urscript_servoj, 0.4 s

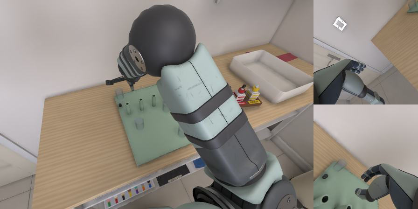R joints 140 -11 -4 97 10 -6 28, 614 -228 149, 8 -4 -100, 90 -42 9, 27, tips 12 19 104, 20 59 105, 5 60 105, -9 34 55. L joints 158 -8 -42 124 -39 -5 -15, 457 327 204, 0 0 -100, -100 0 0, 81, tips 13 10 103, 18 -89 104, 3 -89 105, -11 -90 102. Torso joints 669. Base. Head -33 48. Camera 120 -42 600, 56 -36 -75, -54 -84 0
servoj([2.4418, -0.1995, -0.0757, 1.6889, 0.1768, -0.1076, 0.4956]) # right
rq_move(169) # right
set_thumb([0.012, 0.019, 0.104]) # right
set_index([0.020, 0.059, 0.105]) # right
set_middle([0.005, 0.060, 0.105]) # right
set_ring([-0.009, 0.034, 0.055]) # right
servoj([2.7533, -0.1386, -0.7308, 2.1639, -0.6800, -0.0873, -0.2591]) # left
rq_move(0) # left
set_thumb([0.013, 0.010, 0.103]) # left
set_index([0.018, -0.089, 0.104]) # left
set_middle([0.003, -0.089, 0.105]) # left
set_ring([-0.011, -0.090, 0.102]) # left
set_torso([0.669])
set_base([0.000, 0.000, 0.0000])
set_head([-0.5742, 0.8448])

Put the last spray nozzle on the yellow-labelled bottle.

servoj([2.1963, -0.2178, 0.0889, 1.4617, 0.3577, -0.0584, 0.4701]) # right
set_thumb([0.013, 0.019, 0.104]) # right
set_ring([-0.009, 0.034, 0.056]) # right
servoj([2.7560, -0.1394, -0.7318, 2.1656, -0.6808, -0.0891, -0.2597]) # left
set_base([0.000, 0.000, 0.0002])
